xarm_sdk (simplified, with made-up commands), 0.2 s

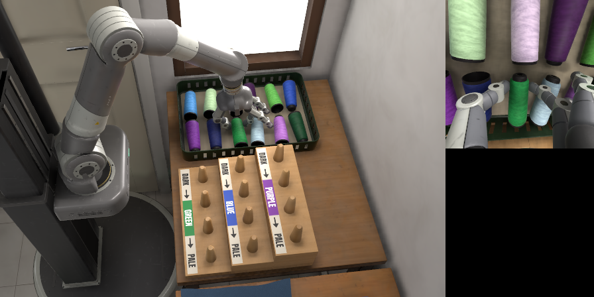R 523 191 36, 11 0 -99, 99 3 11, 34, tips 0 -31 175, 30 106 171, 0 26 178, -30 106 171. Base. Camera 360 -745 1243, 7 57 -82, 99 -11 1
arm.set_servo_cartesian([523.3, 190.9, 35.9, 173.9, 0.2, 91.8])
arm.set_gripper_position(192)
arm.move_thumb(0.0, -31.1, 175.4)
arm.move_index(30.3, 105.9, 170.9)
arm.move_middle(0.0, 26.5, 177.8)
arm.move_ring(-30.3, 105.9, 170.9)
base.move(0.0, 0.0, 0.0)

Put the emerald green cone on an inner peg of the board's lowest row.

arm.set_servo_cartesian([520.2, 188.6, 63.8, 174.0, 4.3, 91.3])
arm.set_gripper_position(108)
arm.move_thumb(0.0, -27.1, 174.4)
arm.move_index(30.3, 99.8, 174.6)
arm.move_middle(0.0, 20.5, 175.8)
arm.move_ring(-30.3, 99.8, 174.6)
base.move(0.1, 0.0, 0.0)
